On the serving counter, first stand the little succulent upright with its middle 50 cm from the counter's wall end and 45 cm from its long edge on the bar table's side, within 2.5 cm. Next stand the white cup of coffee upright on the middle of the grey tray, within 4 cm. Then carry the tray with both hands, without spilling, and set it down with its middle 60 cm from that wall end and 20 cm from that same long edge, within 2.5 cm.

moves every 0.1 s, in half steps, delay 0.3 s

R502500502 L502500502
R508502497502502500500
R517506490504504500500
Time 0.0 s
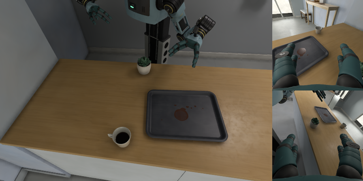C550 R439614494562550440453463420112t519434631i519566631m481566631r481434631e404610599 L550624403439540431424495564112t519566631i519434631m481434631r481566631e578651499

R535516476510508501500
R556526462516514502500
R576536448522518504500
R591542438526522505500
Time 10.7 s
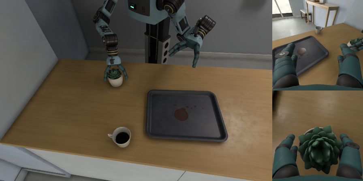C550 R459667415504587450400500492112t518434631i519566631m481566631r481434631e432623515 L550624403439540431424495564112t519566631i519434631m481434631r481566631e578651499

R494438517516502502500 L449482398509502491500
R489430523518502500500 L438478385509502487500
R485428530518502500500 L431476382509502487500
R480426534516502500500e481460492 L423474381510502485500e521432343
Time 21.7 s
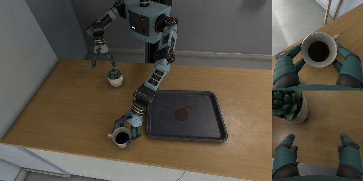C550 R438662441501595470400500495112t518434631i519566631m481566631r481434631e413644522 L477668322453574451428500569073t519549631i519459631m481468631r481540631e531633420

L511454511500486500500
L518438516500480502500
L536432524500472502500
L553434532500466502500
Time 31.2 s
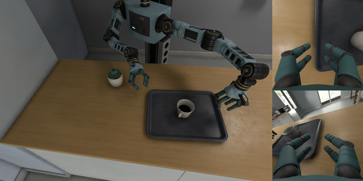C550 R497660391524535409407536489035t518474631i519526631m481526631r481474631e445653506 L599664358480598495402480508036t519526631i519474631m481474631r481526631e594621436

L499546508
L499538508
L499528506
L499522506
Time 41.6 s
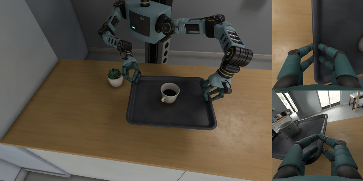C550 R486644388523530407406533488000t518496630i519509630m481511632r481493630e437642505 L574646360477597491403478512004t519508630i519488632m481489629r481509629e594604441

R376496490498504500500 L370496478
R376506490500504500500 L370506478494504497500
R380516491500504500500 L374518478494504497500
R386528492 L380530477494504497500
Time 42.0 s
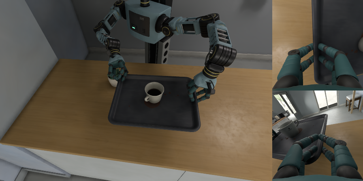C550 R468639386520530407406533490000t518496630i519509630m481510632r481493630e429638508 L555642355476597492404478514004t519508630i519488631m481489629r481510629e584599435

R400542493500504500500 L396544480494504497500
R416554495 L411556484
R436568495 L431570488
R452580497 L449580490
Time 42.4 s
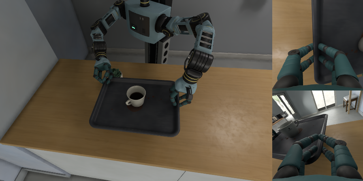C550 R447643383519530406406534492000t518496630i519509630m481510632r481493630e425638511 L533646351476597493404478516004t519508630i519488631m481489629r481509629e568597428

R466586498 L463586492494502497500
R474588499 L471586493
R482582502 L478578496i500539469r499472485
R488572503 L484568498
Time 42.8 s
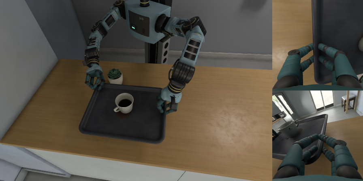C550 R437652382518530406406534493000t518496630i519509630m481511632r481493630e426641511 L523655349476597493404477517004t519508630i519488631m481489629r481509629e563599425

R495556506502502500500 L492554501494502495500
R499540506504502498500 L496540502499500494500
R501528506506500499500 L498528502501500492500
R501520506506500497500 L498520502501500492500
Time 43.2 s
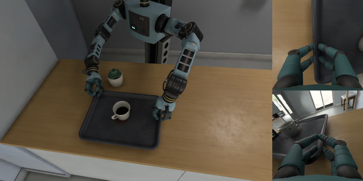C550 R432667381517530406406534493000t518496630i519509630m481511632r481493630e431648509 L518670347475597494404477518004t519508630i519488631m481490629r481510629e560605422

hold
R503504506
hold
R503502506502500500500
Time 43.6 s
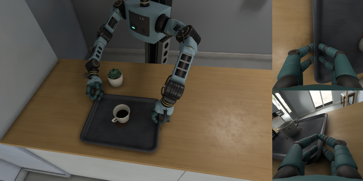C550 R432673381517532407406535495000t518496630i519509630m481510632r481493630e434648508 L518675347477597496404478517004t519508630i519488631m481489629r481510629e557607421

hold
hold
hold
Rr500502499
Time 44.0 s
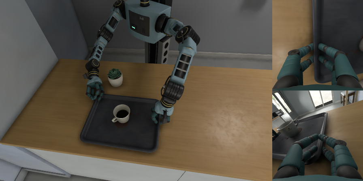C550 R432673381517532407406535495000t518496630i519509630m481510632r481493630e434647508 L518675347477597495404478517004t519508630i519488631m481489629r481510629e557608421

Rt500496500i500502500m500499498r500497500
Rt500485501i500511501m500509500r500488501
Rt500483501i500516501m500515500r500483501 Lt500482491i499539469m499531479r499472486
Rt500483500m500516500r500484500
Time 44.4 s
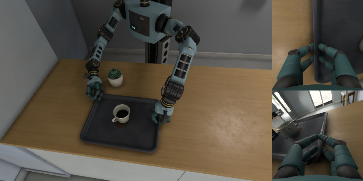C550 R432673381517533407406535495000t518496630i519509630m481510632r481493630e434647508 L518675347477597495404478517004t519508630i519488631m481489629r481510629e557608421

Rt500490500i500509500m500517501r500490500
Rm500517501
Rm500517501
R495506506m500518502
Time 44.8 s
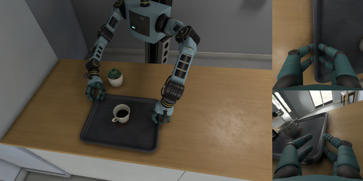C550 R433672381517533407406535495030t518477631i519523631m481516629r481477631e434647508 L518675347477597495404478517004t519508630i519488631m481489629r481510630e557608421

R489504507m500518502
R483502508m500518502
R477502510m500518503
R475498509m500517503
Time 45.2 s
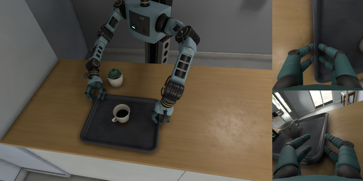C550 R433672381517533407406535495035t518474631i519526631m481521629r481474631e434647508 L518675347477597496404478517004t519508630i519488631m481489629r481510630e556608421

R479490508
R485478506m500515502
R493460505m500512501
R499446506m500504500
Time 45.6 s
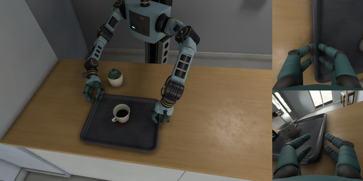C550 R430671381517533407406535495036t518474631i519526631m481529631r481474631e434646508 L518675347477597496404478517004t519508630i519488631m481489629r481510630e556608421

R503454506m500491500e479478504
R503472506m500487499e488484501
hold
hold
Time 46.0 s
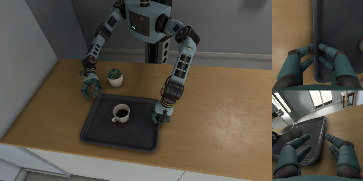C550 R429666381517533407406535495036t518474631i519526631m481539632r481474631e431645508 L518675347477597496404478517004t519508630i519488631m481489629r481510630e557608421

Li499539468m499531478r499473485
hold
Rm500499500
hold
R501496506
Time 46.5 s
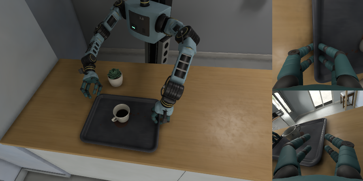C550 R429663381517533407406535495036t518474631i519526631m481527631r481474631e429643509 L518675347477597496404478517004t519508630i519488631m481489629r481510630e557608421

hold
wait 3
Lt500491496i500523487m500517491r500486494
Lt500499500i500499500m500499500r500501500
L500502502t500502500i500498500m500498500r500502500
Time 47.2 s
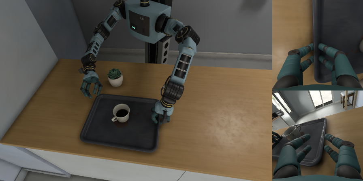C550 R429663382517533407406535495036t518474631i519526631m481526631r481474631e429643509 L518675347477597496404478517004t519508630i519488631m481489629r481510630e557608421

L500502502498500496500t500504500i500496500m500496500r500504500
L502502502t500512500i500490499m500489501r500510500
Lt500515501i500488500m500484502r500514501
Lt500511501i500487500m500481503
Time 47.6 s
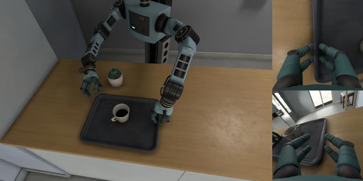C550 R429663382517533407407535495036t518474631i519526631m481526631r481474631e429643509 L518675347478597495404479517009t519511630i519486632m481488629r481512630e556607421

Lt500504500i500489500m500480503r500505501
Li500492500m500480502
Lt500499500m500480502
L506504501m500481502
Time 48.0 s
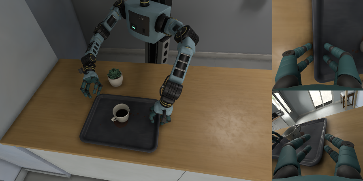C550 R429663382517533407407535495036t518474631i519526631m481526631r481474631e429643509 L517675347479598495404480517032t519525631i519476631m481481629r481524631e556607421

L512502499i500503500m500481503
L516502500i500505500m500482503
L518500500m500483503
L516492500m500484503
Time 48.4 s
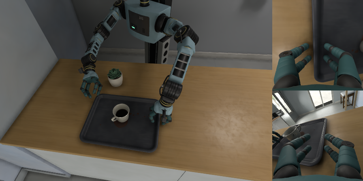C550 R429663382517533407407535495036t518474631i519526631m481526631r481474631e429643509 L518675347479598495403480517037t519524631i519470631m481474629r481525631e556607421

L512482499
L508466501m500487502
L506448503m500493501
L504446504m500510500
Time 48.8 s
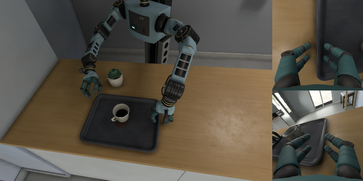C550 R429663382517533407407535495036t518474631i519526631m481526631r481474631e429643509 L520674347479598495403480517032t519524631i519475631m481465632r481525631e557607421

L501460506m500516499
Lm500515498
Lm500510498
hold
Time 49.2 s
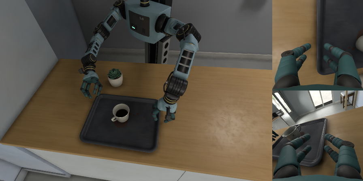C550 R429663382517533407406535495036t518474631i519526631m481526631r481474631e429643509 L521667347479598495404480517032t519524631i519475631m481466633r481525631e558604422

L500496504
Lm500501500
R499492512t500488500i500512500m500511500r500488500 L505492509t500513500i500488500m500488500r500512500
R492482519t500476500i500523500m500523500r500476500 L512484515t500525500i500476500m500476500r500524500
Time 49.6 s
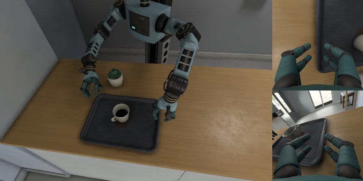C550 R429663381517533407406535495036t518474631i519526631m481526631r481474631e429643509 L521666346479598495404480517032t519524631i519475631m481475631r481525631e557604422

R480466536t500467500i500533500m500533500r500466500 L525470529t500534500i500466500m500466500r500534500
R468446555t500471499i500531499m500531499r500469499 L539450547t500528500i500471501m500471500r500529500
R458430570i500521499m500521499r500480499 L552436560i500479500m500478499r500522499
R453424579 L557428569t500509499
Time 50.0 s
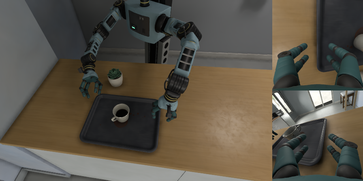C550 R428662383517533407406535495066t518458632i519540632m481540632r481460632e428643510 L522665347479598495404480517064t519541632i519461631m481461632r481539632e558603422

R458428574 L553434566i500495499
R465442561 L544448553
R475458542 L530464538
Re482486516
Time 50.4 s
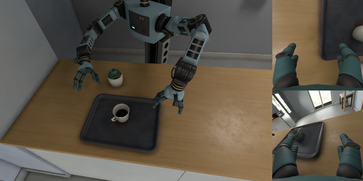C550 R422652392517533407406535495112t518434631i519566631m481566631r481435631e416642519 L530655355479598494404480517112t519565631i519435632m481435631r481565631e571598428

hold
L503496506
hold
hold
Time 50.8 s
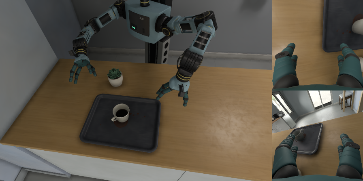C550 R418646398517533407406535495112t518434631i519566631m481566631r481434631e409640525 L534650361479598495404480517112t519566631i519434631m481434631r481566631e579596433

hold
hold
hold
hold
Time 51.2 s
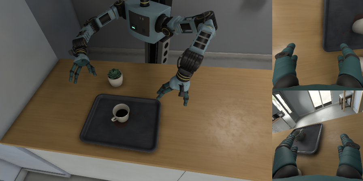C550 R418645399517533407407535495112t518434631i519566631m481566631r481434631e409639525 L534650361479598495404480517112t519566631i519434631m481434631r481566631e579596433

hold
hold
hold
hold
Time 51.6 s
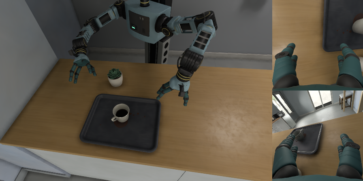C550 R418645398517533407407535495112t518434631i519566631m481566631r481434631e409639525 L534650361479598495404480517112t519566631i519434631m481434631r481566631e579596433

hold
hold
hold
hold
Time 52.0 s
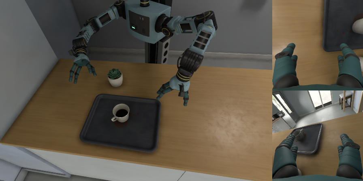C550 R418645398517533407407535495112t518434631i519566631m481566631r481434631e409639525 L534650361479598495404480517112t519566631i519434631m481434631r481566631e579596433

done
